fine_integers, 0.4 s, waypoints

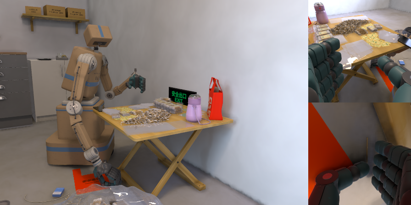R 342 -539 11, 52 -5 -85, 85 -8 52, 8, tips 0 6 169, 43 40 184, 14 40 184, -14 40 184, -43 40 184. L 469 7 616, 9 -97 -24, -100 -9 0, 75, tips 0 52 180, 43 -49 184, 14 -49 184, -14 -49 184, -43 -49 184. Camera 591 -1979 883, 2 98 -20, 100 -1 1
34219,-53895,1116,19900,18092,5068,806,0,605,16871,4273,3991,18359,1424,3991,18359,-1424,3991,18359,-4273,3991,18359,46878,676,61637,14621,-13339,11432,7505,0,5190,18030,4273,-4894,18354,1424,-4895,18354,-1424,-4894,18353,-4273,-4895,18354

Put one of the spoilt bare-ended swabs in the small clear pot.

34681,-53978,1189,19604,18585,5098,845,0,611,16867,4273,3989,18354,1424,3989,18354,-1424,3989,18354,-4273,3989,18354,46877,670,61623,14616,-13326,11440,7508,0,5142,18004,4273,-4939,18303,1424,-4917,18370,-1424,-4880,18308,-4273,-4872,18400
